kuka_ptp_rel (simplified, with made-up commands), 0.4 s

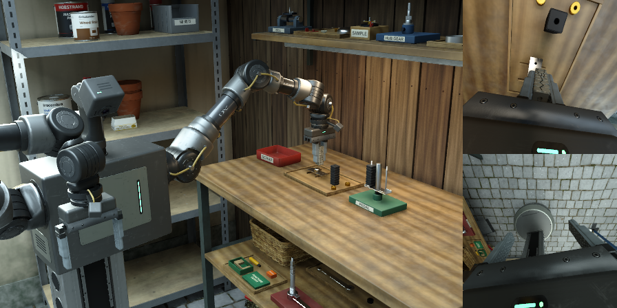R joints 138 29 -94 131 -74 44 -162, 351 -163 155, 0 0 -100, 0 -100 0, 110. L joints 2 131 -68 73 -34 57 -116, 141 831 83, 1 0 -100, -20 -98 0, 22. Torso joints 562. Base. Camera 1298 -552 679, -73 61 -30, 65 76 -4

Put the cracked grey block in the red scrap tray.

L: PTP_REL {A1 8.26, A2 -1.57, A3 -15.38, A4 -4.45, A5 4.09, A6 2.37, A7 -7.51}
L: GRIP(0.0)
